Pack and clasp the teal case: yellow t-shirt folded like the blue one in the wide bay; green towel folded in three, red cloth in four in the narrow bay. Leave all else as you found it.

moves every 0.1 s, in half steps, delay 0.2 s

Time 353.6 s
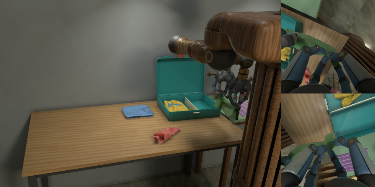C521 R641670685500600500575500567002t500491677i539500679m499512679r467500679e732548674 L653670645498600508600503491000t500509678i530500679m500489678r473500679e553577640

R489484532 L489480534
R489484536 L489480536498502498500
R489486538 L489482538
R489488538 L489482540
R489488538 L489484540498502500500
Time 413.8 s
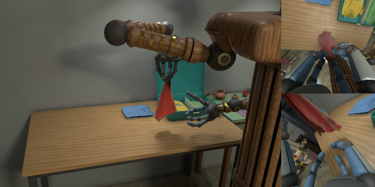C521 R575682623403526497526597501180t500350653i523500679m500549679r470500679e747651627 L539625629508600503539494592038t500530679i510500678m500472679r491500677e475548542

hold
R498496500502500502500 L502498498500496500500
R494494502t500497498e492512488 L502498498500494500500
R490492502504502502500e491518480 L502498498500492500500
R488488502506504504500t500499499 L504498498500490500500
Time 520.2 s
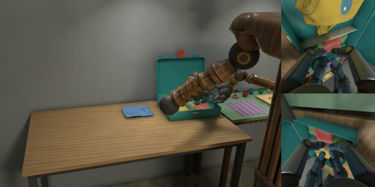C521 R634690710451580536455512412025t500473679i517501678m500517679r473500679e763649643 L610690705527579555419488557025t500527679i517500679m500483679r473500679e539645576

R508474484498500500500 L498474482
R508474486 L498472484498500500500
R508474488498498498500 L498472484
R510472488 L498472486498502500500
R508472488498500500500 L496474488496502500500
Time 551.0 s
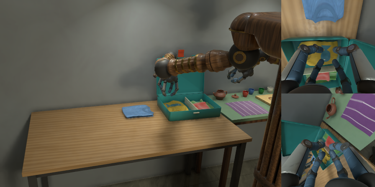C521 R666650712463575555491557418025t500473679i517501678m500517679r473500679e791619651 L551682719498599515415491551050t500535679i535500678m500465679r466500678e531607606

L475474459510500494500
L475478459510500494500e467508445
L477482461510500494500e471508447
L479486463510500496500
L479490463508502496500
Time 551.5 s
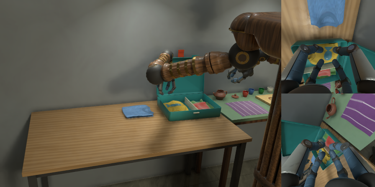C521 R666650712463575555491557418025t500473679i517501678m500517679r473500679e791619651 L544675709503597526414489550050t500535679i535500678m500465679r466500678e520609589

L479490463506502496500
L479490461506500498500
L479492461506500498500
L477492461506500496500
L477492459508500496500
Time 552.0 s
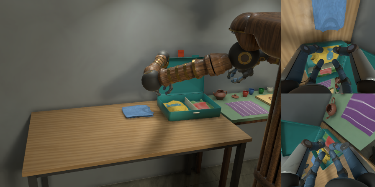C521 R666650712463575555491557418025t500473679i517501678m500517679r473500679e791619651 L539673699505594533414487550050t500535679i535500678m500465679r466500678e515613574

L477492459508500496500
L477494457506500498500
L477494457506500498500
L477494457506500496500e493508448
L477494459506500496500
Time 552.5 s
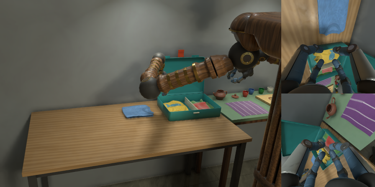C521 R666650712463575555491557418025t500473679i517501678m500517679r473500679e791619651 L532671688507592539414486549050t500535679i535500678m500465679r466500678e513618558

L477494459506500498500
L481496461506502498500
L481498467506500498500
L485498472504500498500
L489498476502500498500
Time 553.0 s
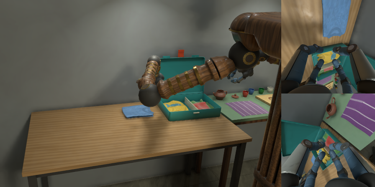C521 R666650712463575555491557418025t500473679i517501678m500517679r473500679e791619651 L526670678509589545414485548050t500535679i535500678m500465679r466500678e513621543

L491498480502500498500
L492498484
L498498490502500500500
hold
hold
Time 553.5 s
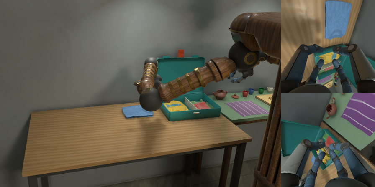C521 R666650712463575555491557418025t500473679i517501678m500517679r473500679e791619651 L523670674510588547413485548050t500535679i535500678m500465679r466500678e514622537

hold
hold
hold
L502496500
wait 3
Rt500507500i503499500m500507500r507500500
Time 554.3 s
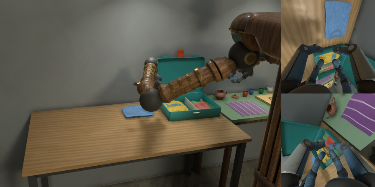C521 R666650712463575555491557418025t500473679i517501678m500517679r473500679e791619651 L523670674510588547413484548050t500535679i535500678m500465679r466500678e514622537

hold
Rm500517506
Rm500517506
Rm500517505
Rm500517504
Rm500518504
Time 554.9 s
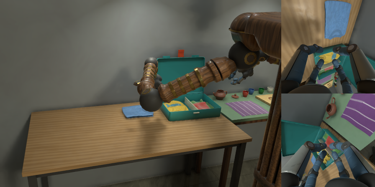C521 R666650712463575555491557418040t500480679i520500678m500539685r480500679e791619651 L523670674510588547413484548050t500535679i535500678m500465679r466500678e514622537

Rm500518503
Rm500518502
Rm500518501
Rm500518500
Rm500516499
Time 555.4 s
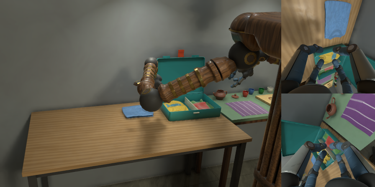C521 R666650712463575555491557418068t500480679i520500678m500567689r480500679e791619651 L523670674510588547413484548050t500535679i535500678m500465679r466500678e514622537

Rm500514498
Rm500513498
R504498498m500512497
Rm500512497
R504500498m500511497
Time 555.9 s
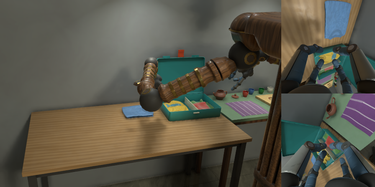C521 R666650712463575555491557418087t500480679i520500678m500586687r480500679e791619651 L523670674510588547413484548050t500535679i535500678m500465679r466500678e514622537

Rm500512496
Rm500512496
Rm500512496
R500498500m500510496
R496498500500498500500
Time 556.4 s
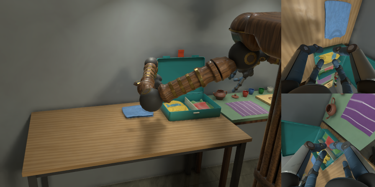C521 R666650712463575555491557418104t500480679i520500678m500603682r480500679e792619650 L523670674510588547413484548050t500535679i535500678m500465679r466500678e514622537

R494498500500498498500
R492498500500498496500
R488500500500496496500
R486500500502494498500
R486498502502494498500
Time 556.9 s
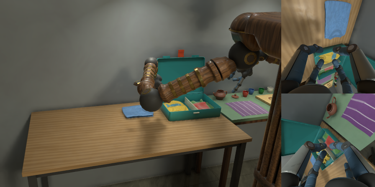C521 R663650712464576555495557418110t500480679i520500678m500610679r480500679e789617653 L523670674510588547413484548050t500535679i535500678m500465679r466500678e514622537

R484498502500494496500
R480500501500494494500 L502498498
R480502503500494494500
R478502503500494496500
R478502501500492494500
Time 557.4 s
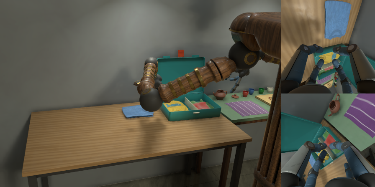C521 R658651713464577553502557418110t500480679i520500678m500610679r480500679e785614658 L523670674510588547413484548050t500535679i535500678m500465679r466500678e514622537

R476502501502492494500
R476504503502492494500
R476506503500492494500
R478506505500492494500
R478506503500490494500
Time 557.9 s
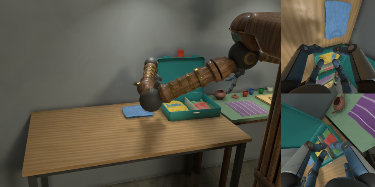C521 R651652714465579551511557419110t500480679i520500678m500610679r480500679e778611664 L523670674510588547413484548050t500535679i535500678m500465679r466500678e514622537

R480506503500490494500
R480506503502492494500
R480508505502492494500
R478508505500492494500
R480508503500492494500
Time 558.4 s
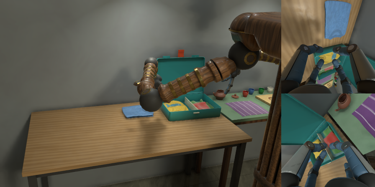C521 R644655716466581548523557421110t500480679i520500678m500610679r480500679e772608669 L523670674510588547413484548050t500535679i535500678m500465679r466500678e514622537

R482508504500492494500
R482510506500492494500
R482510506500492494500
R484510504502490492500
R484510504502490492500
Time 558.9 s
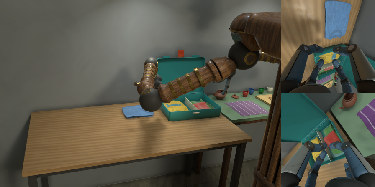C521 R638658717467583546532555423110t500480679i520500679m500610679r480500679e765605673 L523670674510588547413484548050t500535679i535500678m500465679r466500678e514622537

R484510506500492494500
R486512506500492494500
R486512506500492494500
R486510506500492494500
R486510506500492494500
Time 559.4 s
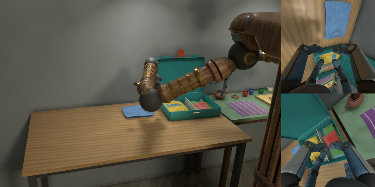C521 R633662719469585544542553427110t500480679i520500679m500610679r480500679e758602676 L523670674510588547413484548050t500535679i535500678m500465679r466500678e514622537

R488512508502492494500
R488512506502494496500
R490512506
R490514506500498500500
R490518506
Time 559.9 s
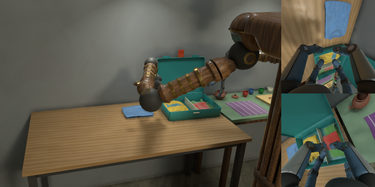C521 R629665721471586543549552430110t500480679i520500678m500610679r480500679e753601678 L523670674510588547413484548050t500535679i535500678m500465679r466500678e514622537

R490518506
R490520506
R492522506
R490522506
R490522506
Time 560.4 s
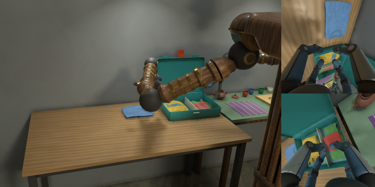C521 R625671723471586542549551430110t500480679i520500679m500610679r480500679e749604678 L523670674510588547413484548050t500535679i535500678m500465679r466500678e514622537

R492524506
R494526508
R492526508
R492528506
R494528504
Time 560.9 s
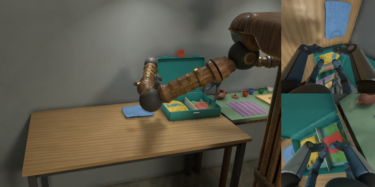C521 R622679726471586542549551430110t500480679i520500678m500610679r480500679e745607677 L523670674510588547413484548050t500535679i535500678m500465679r466500678e514622537

R496526506
R496524506
R496522504
R496520504
R498518504
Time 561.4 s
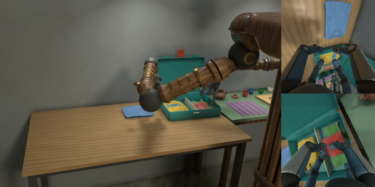C521 R620686728471586542549551430110t500480679i520500679m500610679r480500679e742611676 L523670674510588547413484548050t500535679i535500678m500465679r466500678e514622537

R500514504
R500512502
R500510502
R500508502
R502506500
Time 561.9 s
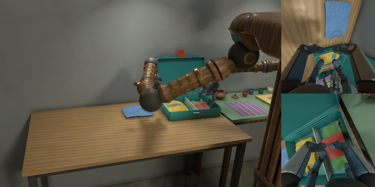C521 R619691729471586542549552430110t500480679i520500679m500610679r480500679e740613676 L523670674510588547413484548050t500535679i535500678m500465679r466500678e514622537

R502502498
hold
hold
R502502498
R502508498
R502514498
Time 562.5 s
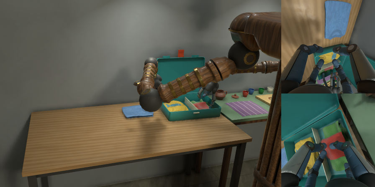C521 R619692729471586542549552430110t500480679i520500679m500610679r480500679e740614676 L523670674510588547413484548050t500535679i535500678m500465679r466500678e514622537

R502516498
R502518498
R504518500
R504516500
R502514498
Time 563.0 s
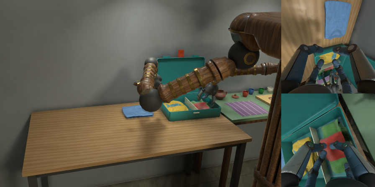C521 R619697729471586542549551430110t500480679i520500679m500610679r480500679e739616675 L523670674510588547413485548050t500535679i535500678m500465679r466500678e514622537

R502512498
R502510498
R502506498
hold
hold
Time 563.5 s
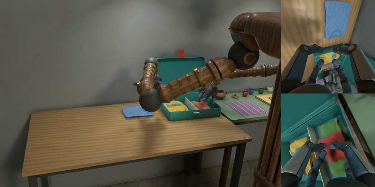C521 R619700729471586542549551430110t500480679i520500678m500609679r480500679e739617674 L523670674510588547413484548050t500535679i535500678m500465679r466500678e514622537

hold
R504500500
R506500500
R510500500
R512500500
R514500500
